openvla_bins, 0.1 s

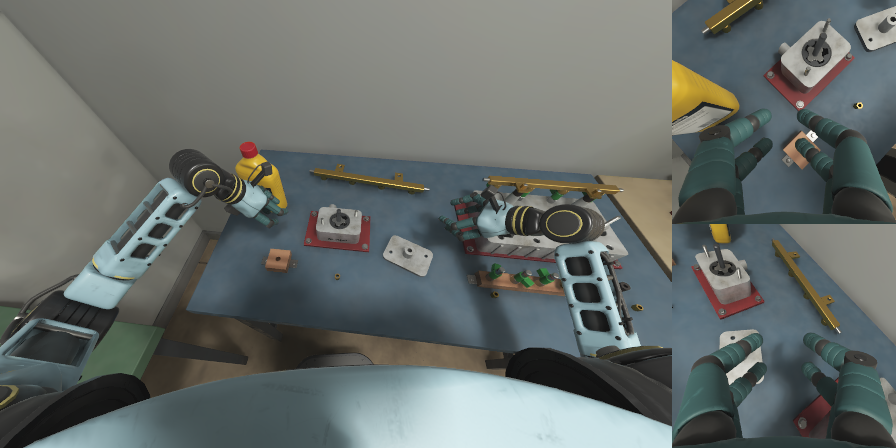R 304 -22 581, -47 -11 88, 64 -73 25, 41, tips 19 -29 131, 19 28 131, -19 28 131, -19 -28 131. L -161 -35 590, 37 25 90, 62 65 -44, 26, tips 19 21 131, 19 -21 131, -19 -21 131, -19 21 131. Base. Head -3 56. Camera 648, 0 -56 -83

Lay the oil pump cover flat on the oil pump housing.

117 137 137 115 133 130 104 128 128 128 128 128 128 128 128 128 128 128 128 128 128 128 128 128 128 59 128 128 128 128 128 128 128 128 128 128 128 128 128 128 128 128 128
